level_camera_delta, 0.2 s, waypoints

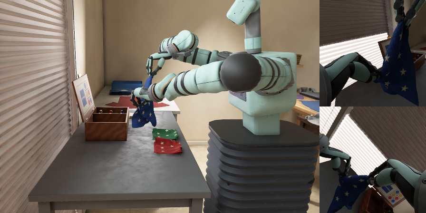R -30 119 1021, -30 95 -7, -94 -30 -16, 0, tips 13 37 104, 18 43 106, 3 37 105. L -71 224 951, -16 75 65, 93 33 -15, 0, tips 13 -30 105, 19 -41 105, 4 -44 105. Base. Camera 478, 1 24 97, 100 -3 0

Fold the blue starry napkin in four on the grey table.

R499496500500500500501t502518492i498484493m502495497 L500500500500500500500t502478491i496514493m500505497 B500501500
